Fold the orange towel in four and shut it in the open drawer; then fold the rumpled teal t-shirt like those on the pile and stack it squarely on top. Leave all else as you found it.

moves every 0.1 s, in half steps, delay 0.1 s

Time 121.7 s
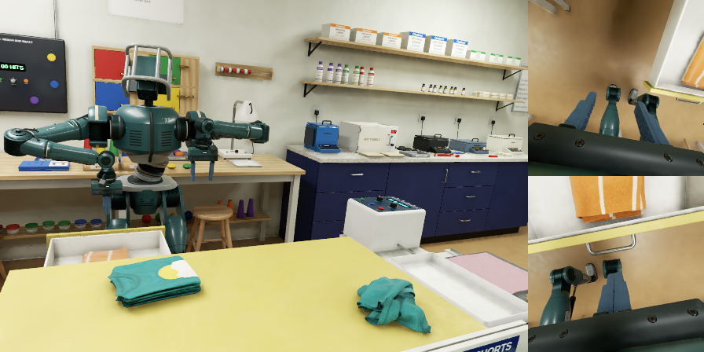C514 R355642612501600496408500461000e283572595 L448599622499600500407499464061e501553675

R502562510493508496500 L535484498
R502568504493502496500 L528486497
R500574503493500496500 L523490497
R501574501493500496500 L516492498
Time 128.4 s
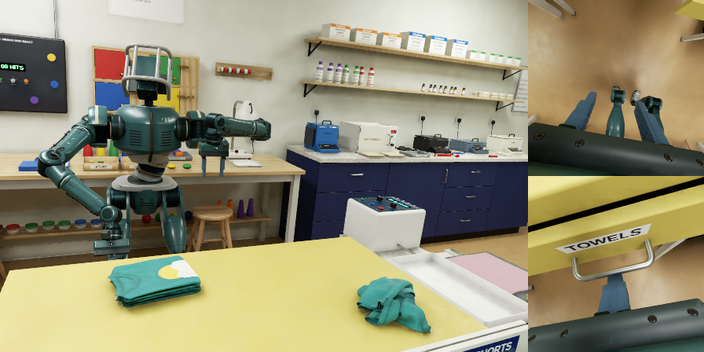C514 R388668536519586452407500464000e316586588 L456595622500600500407500464061e502552680

R507496481496500499500
R507496481
R507496481
R505496483
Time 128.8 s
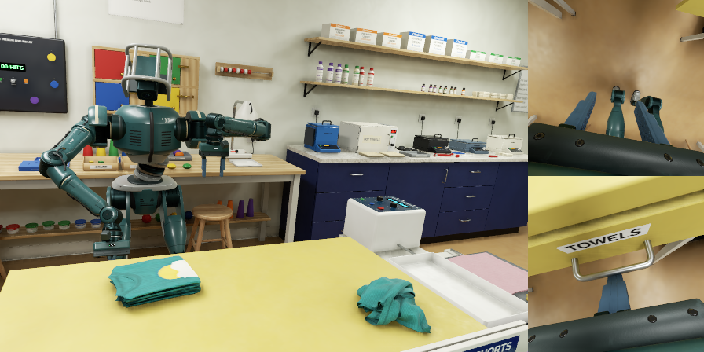C514 R389668533519585451407500464000e318586588 L456595622500600500407500464061e502552680

R507496481
R507496481
R507496481497500497500
R507496484
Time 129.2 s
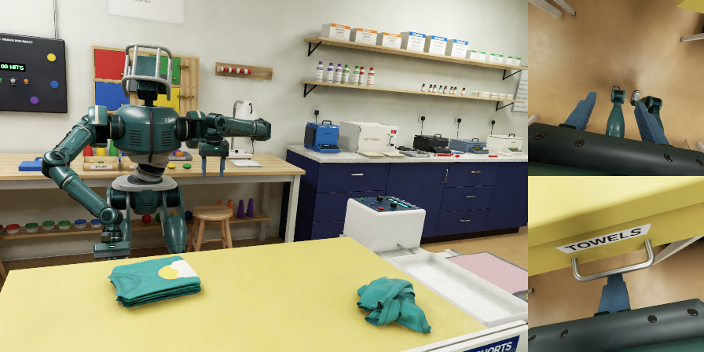C514 R390668531519585451407500463000e319587588 L456595622500600500407500464061e502552680

R507496484
R505496483
R507496481
R507496481496500499500
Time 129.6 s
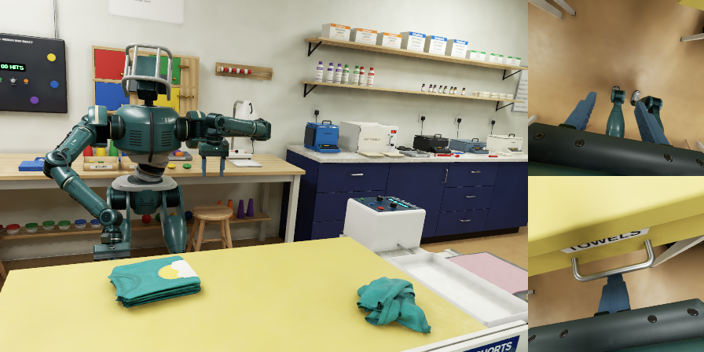C514 R390668529519585451407500464000e321587588 L456595622500600500407500464061e502552680

R508494477
R509494473
R500500500500500500500
hold
